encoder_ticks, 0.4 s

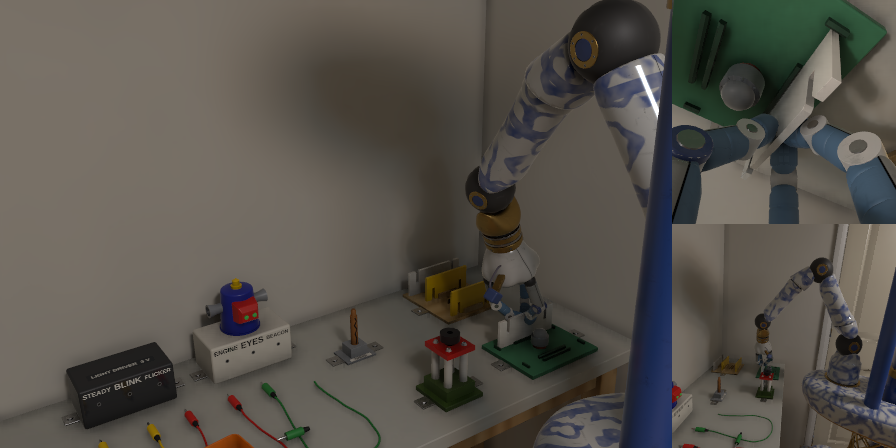R joints -31 24 -11 119 -24 39 16, 459 66 51, 12 -30 -95, 92 40 -1, 0, tips 0 -12 146, 5 3 146, -6 3 145. Torso joints 472. Camera -577 492 639, 93 -11 -36, -13 -99 -4
1701,2325,1923,3401,1780,2490,2228,0,0,-12,146,5,3,146,-6,3,145,472

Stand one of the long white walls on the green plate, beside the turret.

1701,2325,1923,3401,1780,2490,2227,7,0,-17,145,8,5,145,-9,5,145,471
